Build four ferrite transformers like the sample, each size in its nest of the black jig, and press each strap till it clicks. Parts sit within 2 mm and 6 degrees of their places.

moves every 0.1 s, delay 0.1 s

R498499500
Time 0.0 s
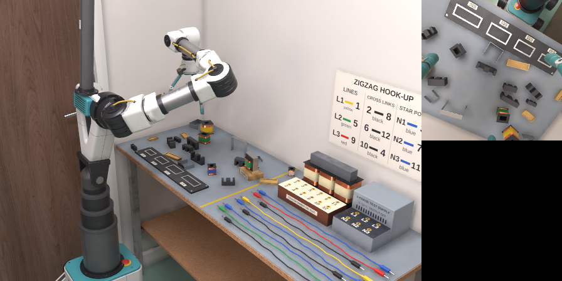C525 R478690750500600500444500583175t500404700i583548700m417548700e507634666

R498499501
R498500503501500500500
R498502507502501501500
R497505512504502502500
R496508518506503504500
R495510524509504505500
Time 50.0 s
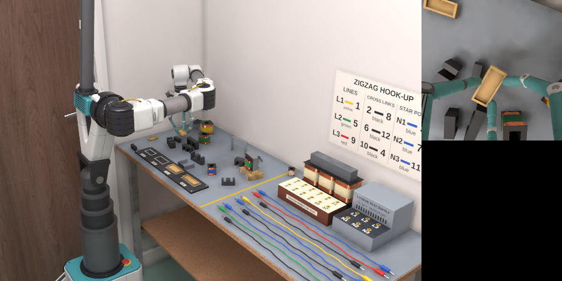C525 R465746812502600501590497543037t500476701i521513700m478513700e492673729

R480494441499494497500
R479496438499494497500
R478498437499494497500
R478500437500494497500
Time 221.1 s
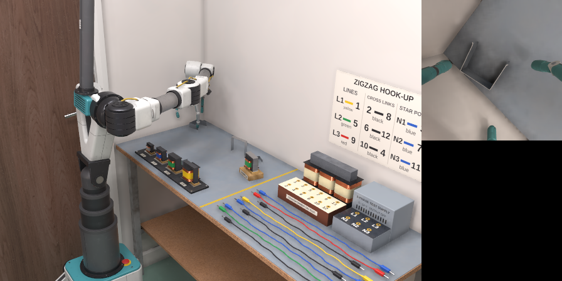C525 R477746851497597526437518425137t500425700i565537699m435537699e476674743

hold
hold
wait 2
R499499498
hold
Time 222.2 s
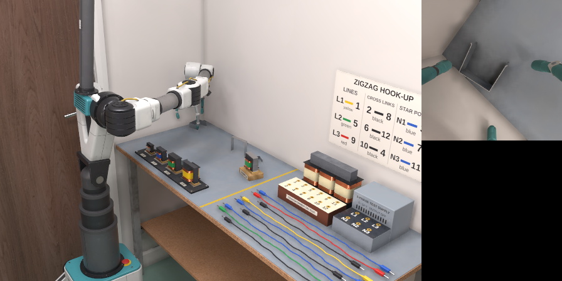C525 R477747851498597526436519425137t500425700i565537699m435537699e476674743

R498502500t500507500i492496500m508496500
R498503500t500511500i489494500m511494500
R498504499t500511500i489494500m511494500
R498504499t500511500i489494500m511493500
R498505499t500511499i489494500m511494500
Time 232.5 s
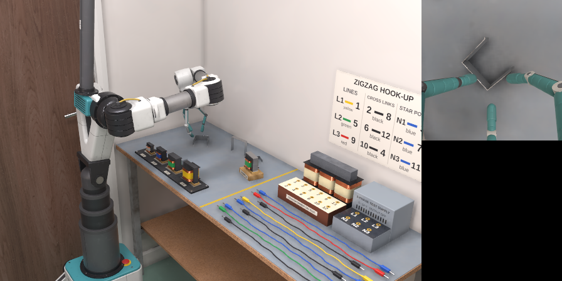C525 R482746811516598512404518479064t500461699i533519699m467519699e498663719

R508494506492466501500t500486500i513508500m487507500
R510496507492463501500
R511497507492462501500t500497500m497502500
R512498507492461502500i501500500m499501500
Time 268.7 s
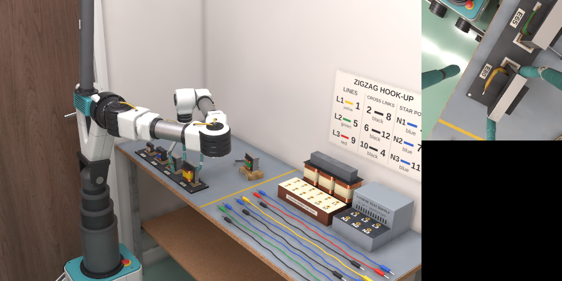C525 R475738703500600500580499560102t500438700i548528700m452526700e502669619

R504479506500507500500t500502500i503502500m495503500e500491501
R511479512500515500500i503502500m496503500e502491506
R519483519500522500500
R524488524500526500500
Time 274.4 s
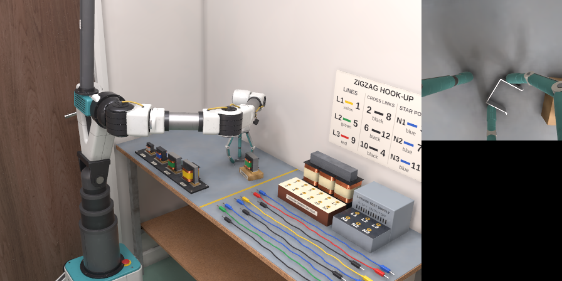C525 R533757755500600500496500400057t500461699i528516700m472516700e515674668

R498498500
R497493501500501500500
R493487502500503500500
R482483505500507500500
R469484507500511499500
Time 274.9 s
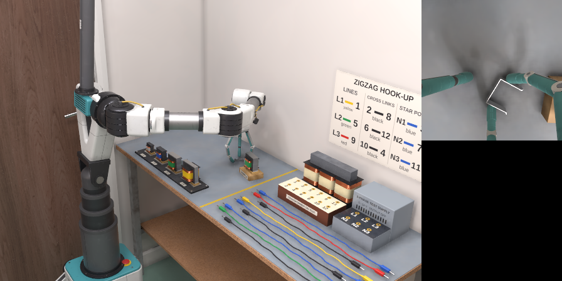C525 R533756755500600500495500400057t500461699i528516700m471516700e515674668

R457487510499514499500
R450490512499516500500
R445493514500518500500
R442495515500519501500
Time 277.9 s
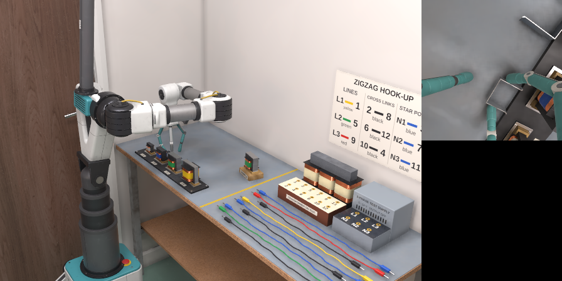C525 R455757773502600500419502442057t500461699i528516700m471516700e507674703

R497496499
R497495499499500501500
R496494499498500502500
R496494499497500503500
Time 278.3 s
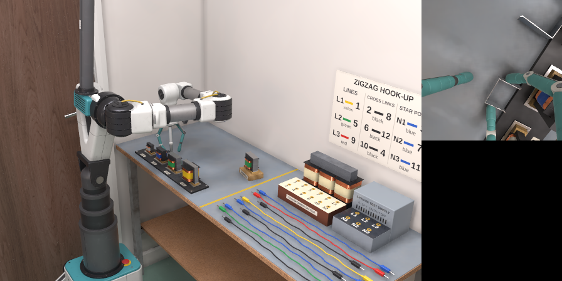C525 R455756773502600500419502442056t500461699i528515700m471515700e507674703

R496494499496500505500
R496494499496500507500
R496495498494500509500
R496496498493500510500
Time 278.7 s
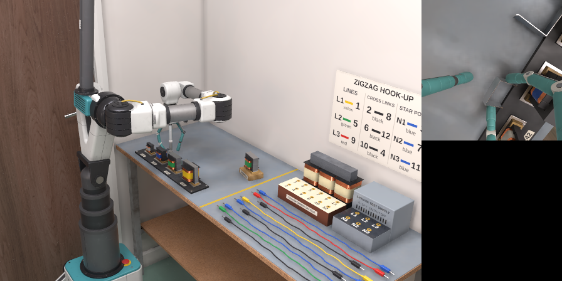C525 R453754772497600496419495442056t500461699i528515700m471515700e507675703

R496498498491500511500
R496500498491500512500
R496501498492500511500
R496501498494500508500
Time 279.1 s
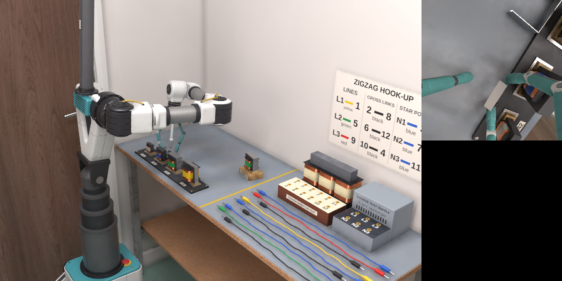C525 R452754771485598487420480443056t500461699i528515700m471515700e507678703

R496501498
R497499499
R498492499500500500500
R498484500501500499500
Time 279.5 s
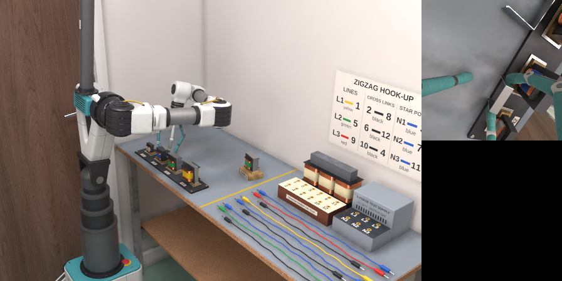C525 R450754770478596482422472445056t500461699i528516700m471515700e507681703

R497474500502500497500
R495467500504500495500
R492462500505500493500
R487459501506500491500
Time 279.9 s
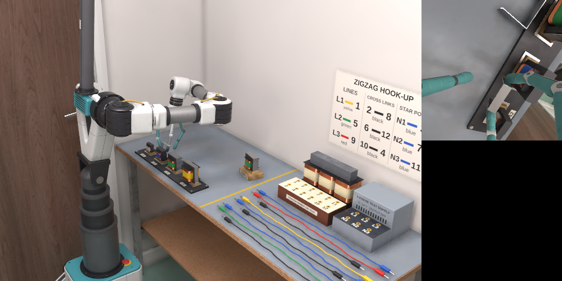C525 R450747770480597484421475444056t500461699i528516700m471516700e507676703

R477461504508500489500
R466466508508500488500
R459478510508500489500e483470529
R457490511507500490500
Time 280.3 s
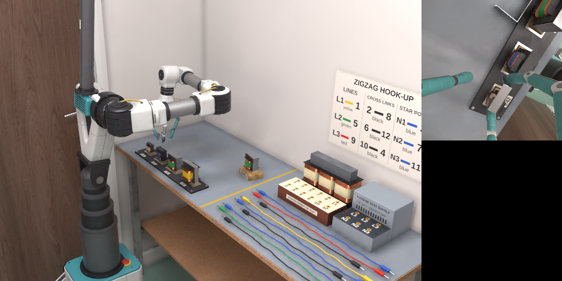C525 R445735771491599493419489442056t500461699i528516700m471516700e505666707

R465502509505500493500
R476508506
R487507503
hold
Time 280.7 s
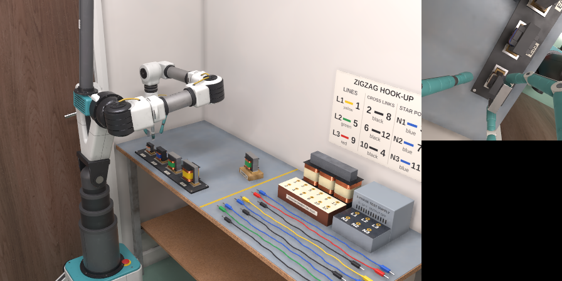C525 R434734775501600499418500442056t500461699i528516700m471516700e499660717

hold
hold
hold
R499504501501501499500
R499509501501501498500
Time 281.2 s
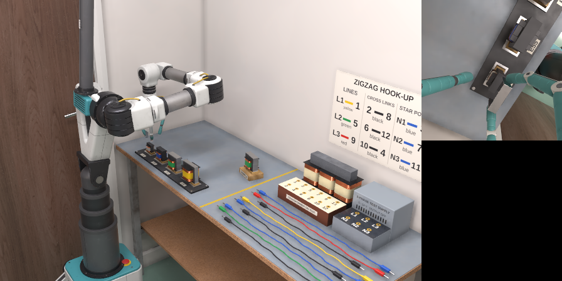C525 R433735775501600499418500442056t500461699i528516700m471516700e499661717

R499513501502502497500
R499514501
R499512501
R499510500501501499500
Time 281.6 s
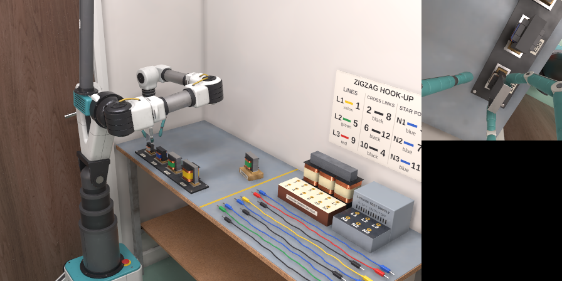C525 R433739776503600501417503444056t500461699i528516700m471516700e499662718

R499508500
R498508500
R498509500
R498511500
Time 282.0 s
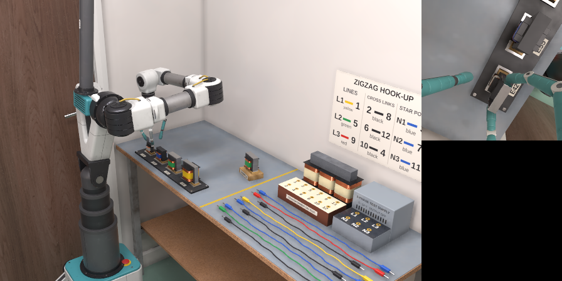C525 R433742776504600502417504444056t500461699i528516700m471516700e499663718

R499513501
R499513501
R499511500
R499509500
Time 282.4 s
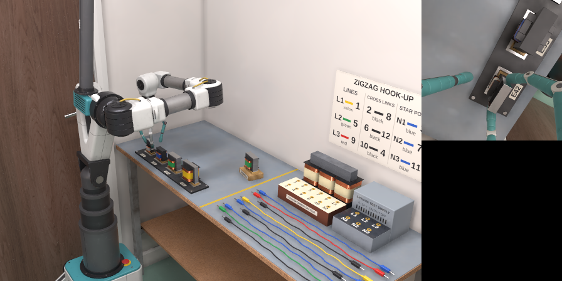C525 R433747776504600502417504444056t500461699i528516700m471516700e499666719

R499507500
R499506500
hold
hold
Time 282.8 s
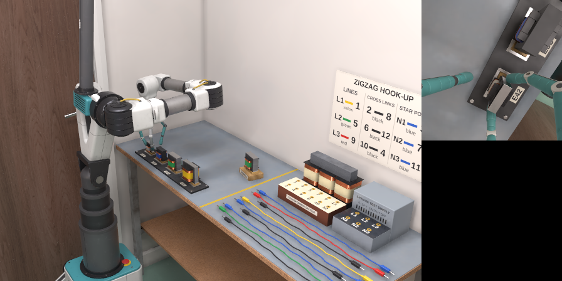C525 R433749776504600502417504444056t500461699i528516700m471516700e499668719

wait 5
R498500500
hold
hold
R499499500i499500500m501500500
Ri500501500m500501500
R499498500t500499500i501501500m499501500
R499496500t500498500i502501500m498501500
R499489500t500497500i502501500m498501500
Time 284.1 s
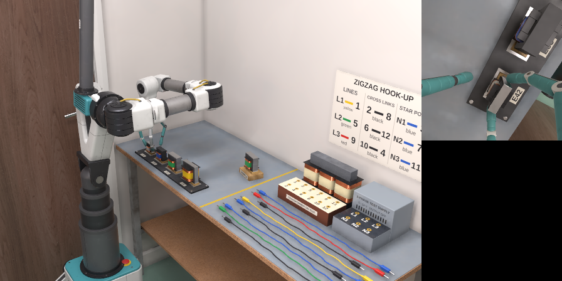C525 R433749775504600502417504444059t500460699i529516700m470516700e499667719

R499482500499499500500t500499500i503502500m497502500
R499475500499496500500t500501500i504503500m496503500
R500471499500492500500t500503500m497502500
R506470494500486501500m499501500
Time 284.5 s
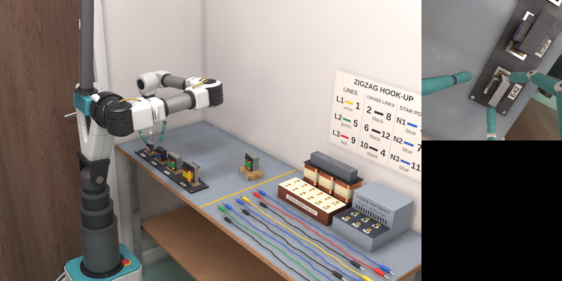C525 R433744775504600501418504442065t500459699i533519700m467519700e499665718

R512472489500479502500
R521480481500472504500
R528487476500467504500
R534493472501464504500
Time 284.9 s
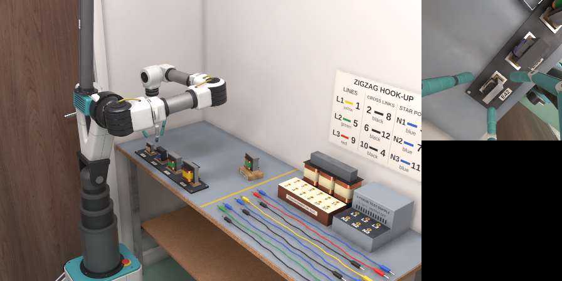C525 R438736771500600502435502424065t500461699i533519700m466519700e502662712

R536496470502462504500
R537498469502461504500
R538499468502461504500
R538499468503461504500
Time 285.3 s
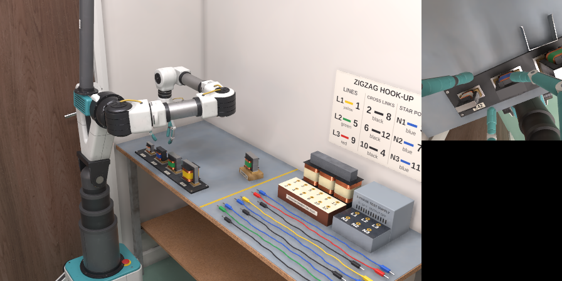C525 R450734762494600503472502404065t500461699i533519700m466519700e510665694

R538500468504461504500
R537501468505461503500
R535503470505462503500
R531507474505465503500
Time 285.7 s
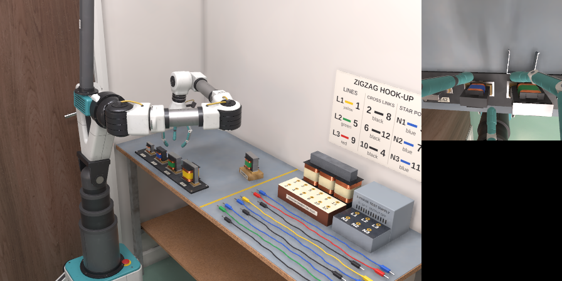C525 R462735751488599504516506401065t500461699i533519700m466519700e514670674

R526512478504469502500e500512457
R517516485503476502500e499510471
R509516492502483501500
R503512497
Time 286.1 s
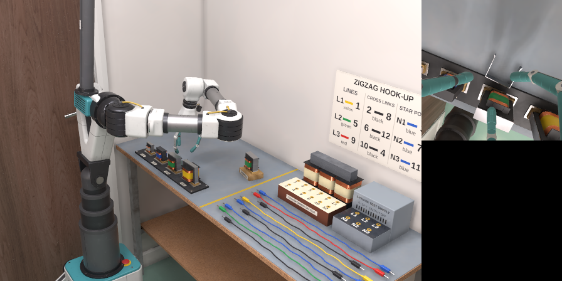C525 R470739744484599504547512412065t500461699i533519700m466519700e515674660

R500506500501495500500
hold
hold
Rm500501500
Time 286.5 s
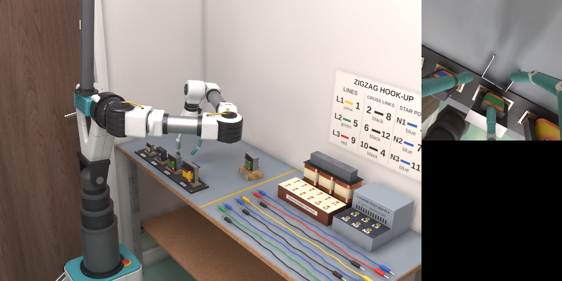C525 R471741744483598504552513416064t500461699i533519700m467518699e514675658

hold
Rm500502500 B500496500
B501486500
B501477500
Rm499502501 B501476500
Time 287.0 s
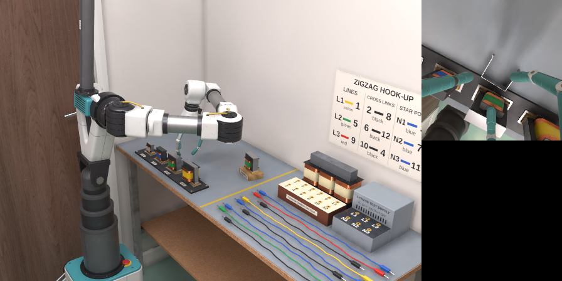C525 R471741743483599504552512416064t500461699i533519700m467518699e516676656

B500486500
hold
Rm501499500
hold
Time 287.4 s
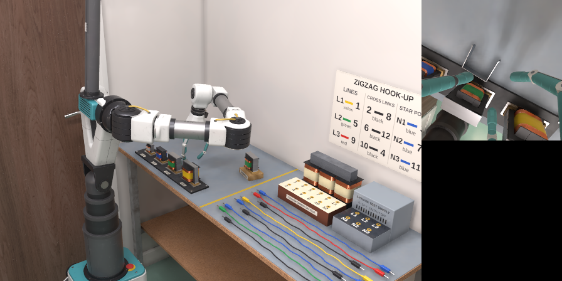C525 R477742734482598505552514416066t500461699i533520700m466520700e520676650

hold
hold
hold
hold
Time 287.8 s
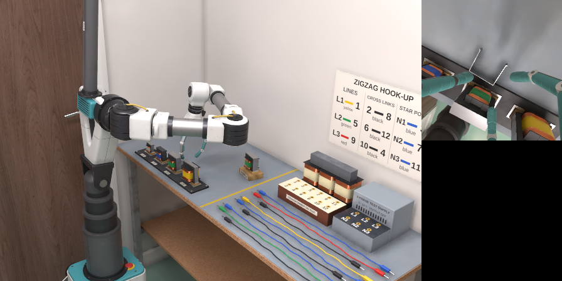C525 R475741738483599504552512416065t500461699i533519700m466520700e519676652

hold
hold
hold
R498495500t500502500i497498499m502498499
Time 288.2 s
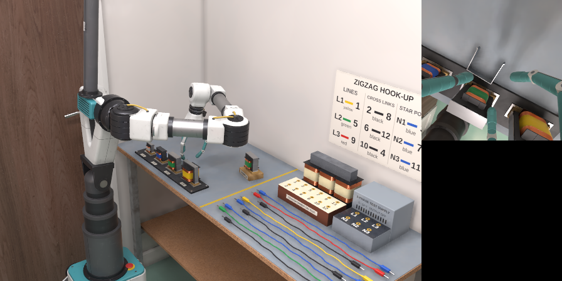C525 R476741736483598504552513416065t500461699i533519700m466520700e519676651

R499491500t500508500i493495499m507496499
R498487500t500512500i489494500m510494500
R498486501t500512500i490494500m510495500
R498492501t500512500i490494500m510494500
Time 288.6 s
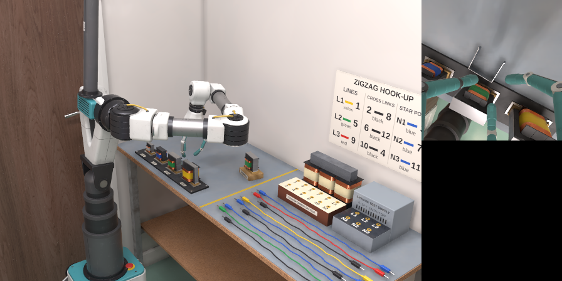C525 R476738736483598504552513416040t500474699i523513700m476514699e519674651

R498500501t500512500i490494500m510494500
R498503500499501500500t500501500i496498500m505497500
Rt500504498i494497498m505497498
Rt500503500i498499500m501499500
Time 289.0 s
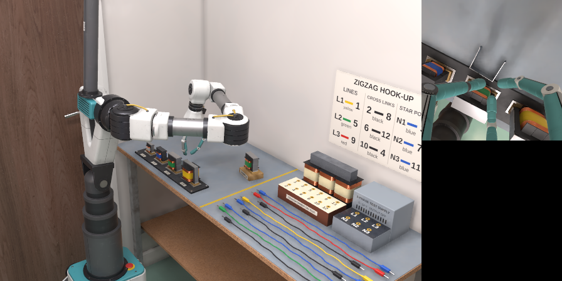C525 R476738737483598504552512415021t500482699i514508699m486508699e519674652

Ri498499501m503499501
Rt500502501m502499501
Rt500503499i495497498m505497499
R499504501t500502499i497498499m502499499
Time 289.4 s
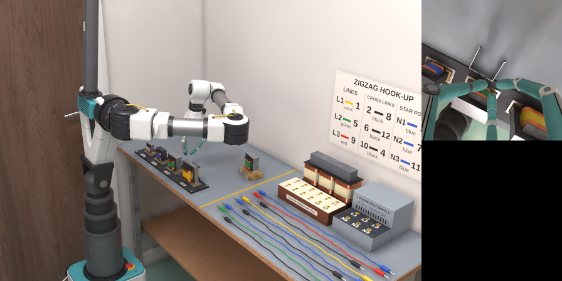C525 R476738737483598504551512415015t500486699i512507700m488507699e519674652

R499511501t500500501i501500500m499500500
R499519500t500499501m498501501
R499525500500499500500
R499528500
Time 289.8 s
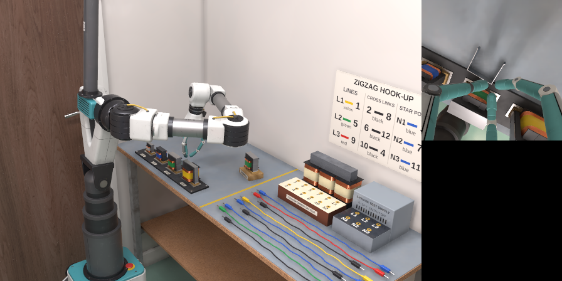C525 R476743737483598504551512415013t500487700i511506699m488507699e519676652

R500530500
R499527500
R499524499
R499517500501500499500
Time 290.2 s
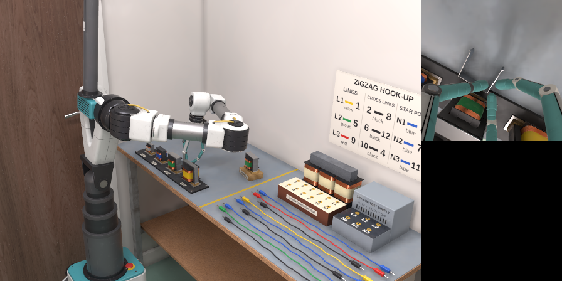C525 R476752736483598503552512416014t500487700i512506699m488507699e519681651

hold
hold
hold
hold
